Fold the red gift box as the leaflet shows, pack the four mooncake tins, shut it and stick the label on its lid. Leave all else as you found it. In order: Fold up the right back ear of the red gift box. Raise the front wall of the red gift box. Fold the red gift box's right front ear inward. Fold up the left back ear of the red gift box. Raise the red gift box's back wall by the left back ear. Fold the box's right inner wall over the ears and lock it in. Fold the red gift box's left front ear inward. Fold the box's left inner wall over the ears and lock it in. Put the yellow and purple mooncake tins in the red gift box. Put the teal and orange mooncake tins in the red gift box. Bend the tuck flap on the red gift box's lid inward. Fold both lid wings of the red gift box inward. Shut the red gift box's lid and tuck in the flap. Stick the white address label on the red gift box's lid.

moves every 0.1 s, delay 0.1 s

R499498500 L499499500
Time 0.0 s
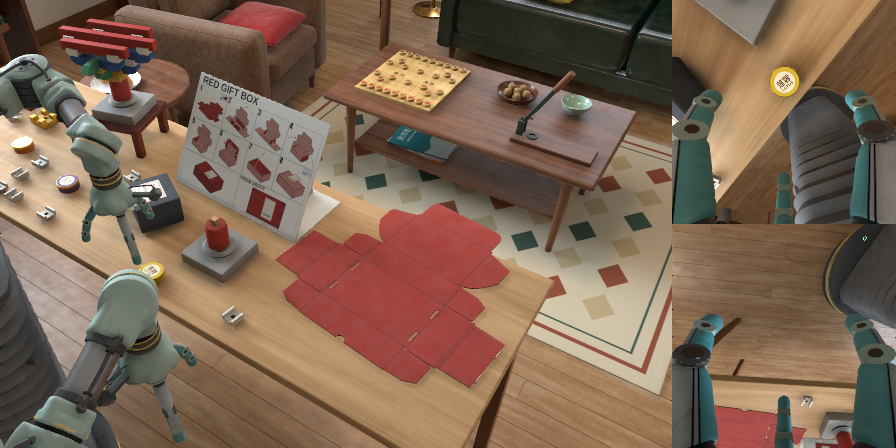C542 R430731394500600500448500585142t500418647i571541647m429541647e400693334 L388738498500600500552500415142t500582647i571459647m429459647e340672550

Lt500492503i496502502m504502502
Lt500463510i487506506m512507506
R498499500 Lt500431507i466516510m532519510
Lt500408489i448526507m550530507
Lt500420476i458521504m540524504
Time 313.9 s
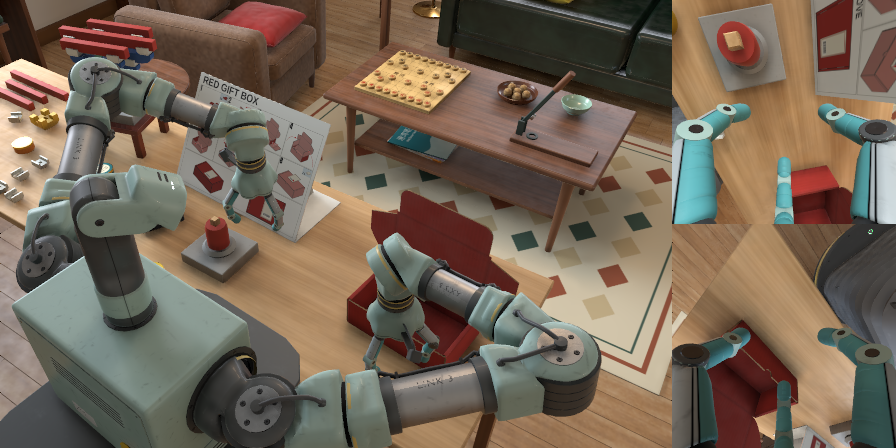C542 R523734423506600507403504525086t500449647i544525647m456525647e565667366 L456729511502599515526485596086t500551647i544475647m456475647e386652507

B493569504
B492572505
B492574505
B491576505
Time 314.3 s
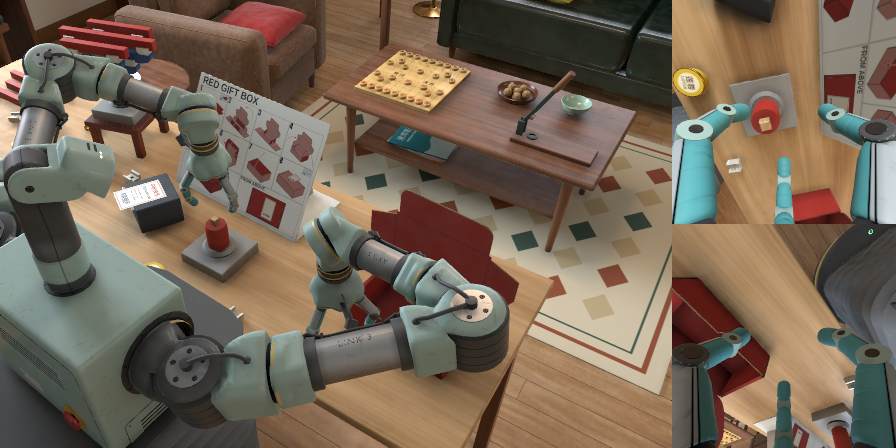C542 R498734439506600507403504524086t500449647i544525647m456525647e540667383 L429729526502599514524486596086t500551647i544475647m456475647e360652522

B491577505
B491577505
B491577505
B491577505
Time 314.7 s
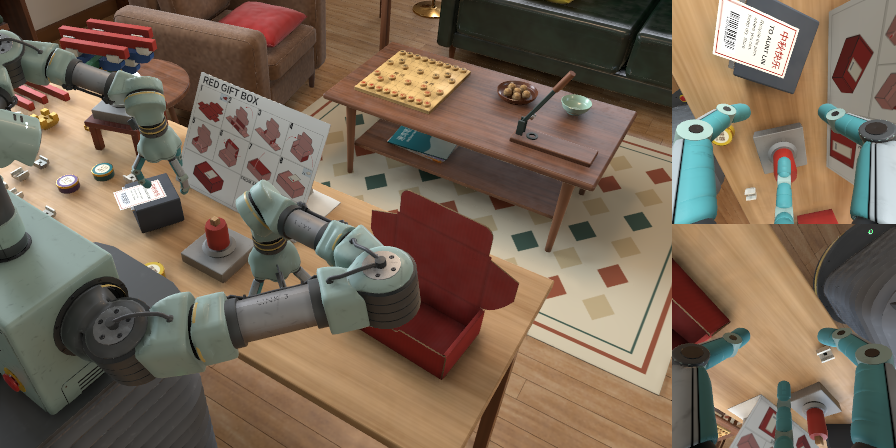C542 R469734456506600507403504523086t500449647i544525647m456525647e512667400 L399729542502599514523485596086t500551647i544475647m456475647e330652537

B491576505
B492574505
B492571505
B493568505
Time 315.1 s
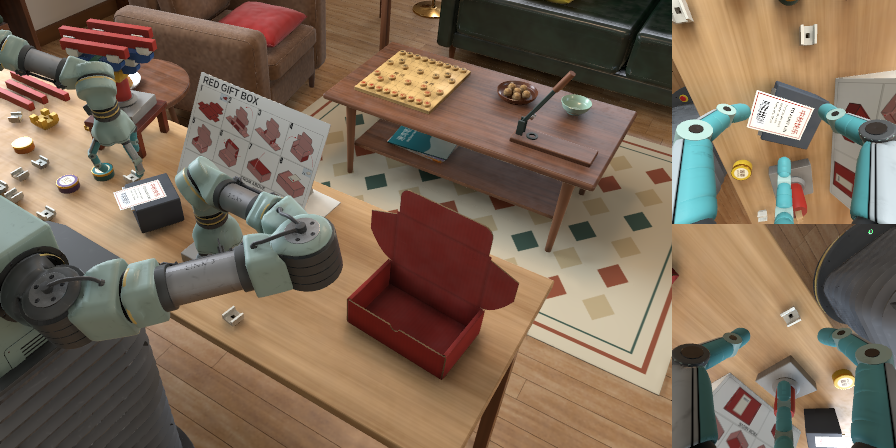C542 R442734472506600507402505521086t500449647i544525647m456525647e486667417 L370729557502599514522486597086t500551647i544475647m456475647e301652551

B493565504
B493562504
B493557504
B494552504
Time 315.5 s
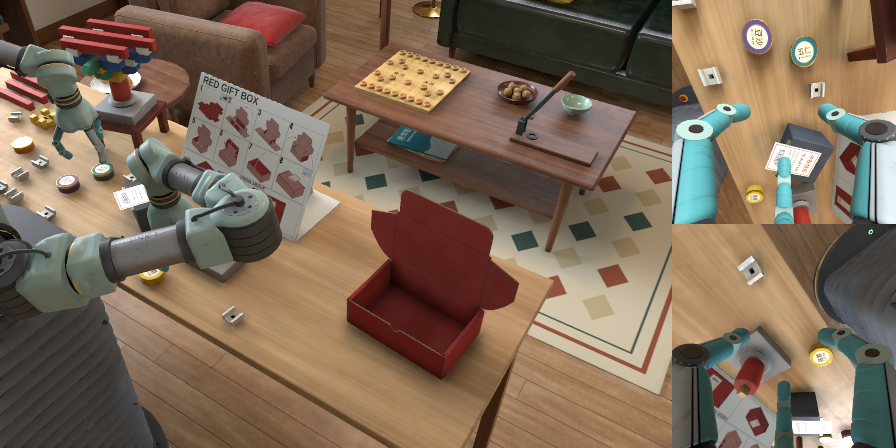C542 R418734486506600507402505520086t500449647i544525647m456525647e463667431 L346729570502599514520486597086t500551647i544475647m456475647e277652563

R500499498500500500500 B495546503
B496541502
B496534502
L501498498 B497528502
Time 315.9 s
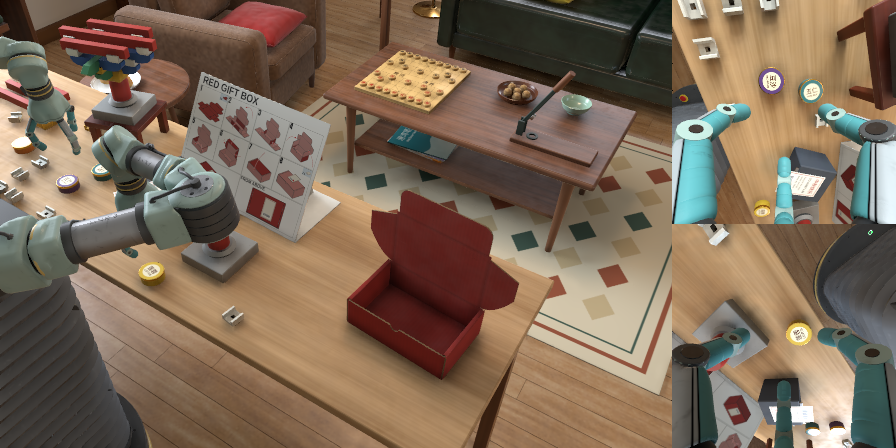C542 R403734494506600506402505519086t500449647i544525647m456525647e448667440 L330729578502599514520486597086t500551647i544475647m456475647e261652570

B497522502
R501499498 B498516501
B499509501
hold
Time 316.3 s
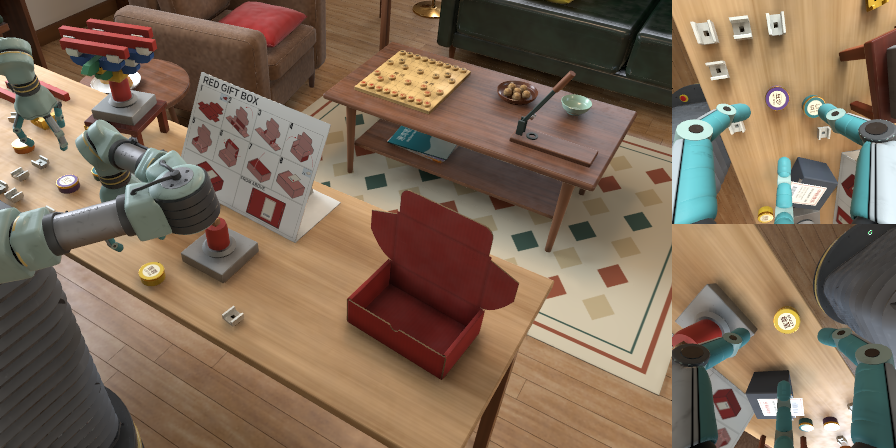C542 R396734498506600506402505519086t500449647i544525647m456525647e441667444 L323729581502599514519486597086t500551647i544475647m456475647e254652573

hold
hold
hold
hold
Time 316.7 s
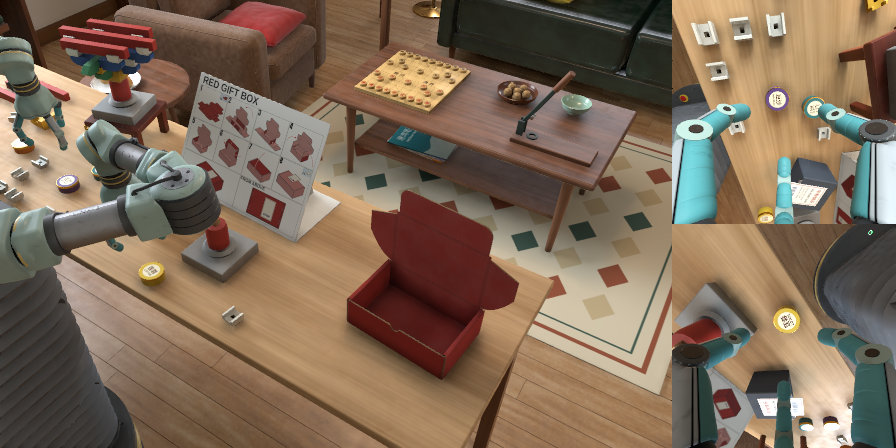C542 R397734498506600507402504519086t500449647i544525647m456525647e441667444 L323729581501599515519486597086t500551647i544475647m456475647e254652573

hold
hold
hold
hold
R500515500t500502500i497499500m502499500 L499520500t500498500i497501500m503501500
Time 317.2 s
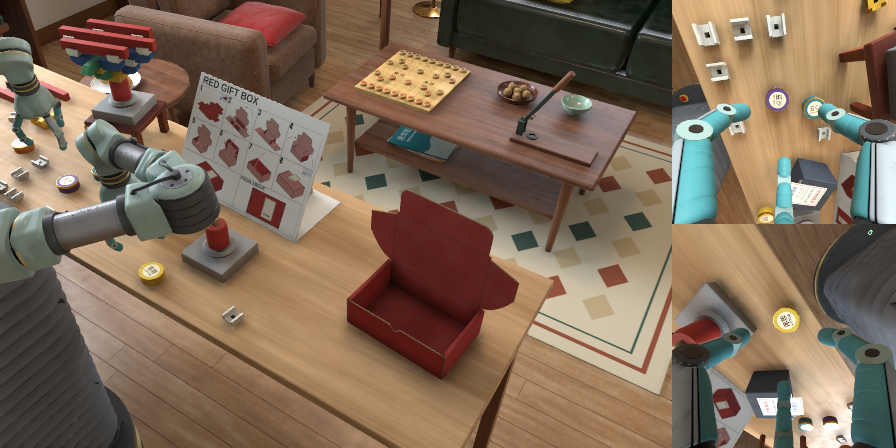C542 R396734498506600507402504519086t500449647i544525647m456525647e441667444 L323729581501599515519485597086t500551647i544475647m456475647e254652573

R501530500t500508499i490494499m510494499 L498541501t500492499i490506499m510505499
R501544501t500503500i496498500m504498500 L496559501t500496500i496502500m504502500
R502544502t500499500i501500500m499501500 L497558501t500500501i501499500m499499500
R500531500t500497500 L497540500t500503500
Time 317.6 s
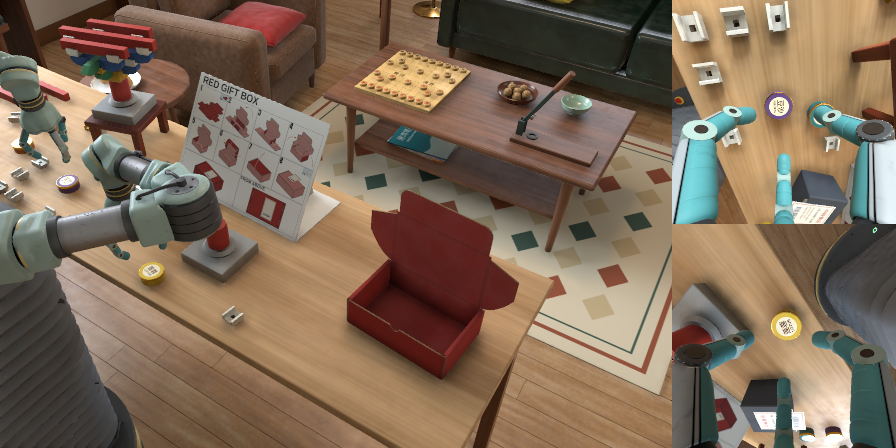C542 R397746498506600506402504519075t500453646i539523646m461523647e442675446 L322745582501599514519486597075t500547647i539477646m461477646e256661576

R500515499 L498520499t500502500
hold
Ri501501500 Li501500500m499500500
hold
